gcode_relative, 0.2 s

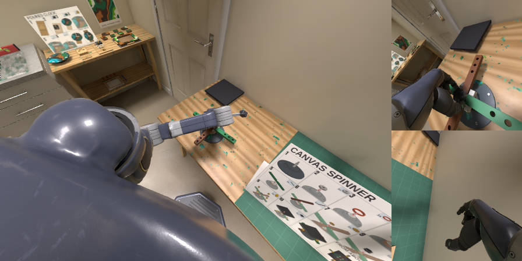R 584 -540 332, 27 -30 -92, 75 66 0, 47, tips 15 5 124, 14 89 125, 6 44 74, -10 40 66, -21 39 59. L 494 192 91, 0 0 -100, -73 -69 0, 19, tips 16 -22 124, 16 -68 125, 7 -44 73, -10 -40 65, -21 -40 59. Base. Head 34 57. Camera 92 37 676, 44 30 -84, 56 -83 0

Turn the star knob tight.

T1 G91 G1 X0.0 Y0.0 Z0.0 A0.0 B0.0 C0.0 S46.8
T2 G91 G1 X-0.1 Y-0.1 Z0.3 A0.1 B0.1 C-20.1 S3.1
T2 M100 (thumb) 0.1 -3.8 0.0
T2 M100 (index) 0.3 3.3 -0.2
T2 M100 (middle) 0.0 -0.1 -1.1
T2 M100 (ring) 0.0 0.0 -1.1
T2 M100 (little) 1.0 0.0 -1.4
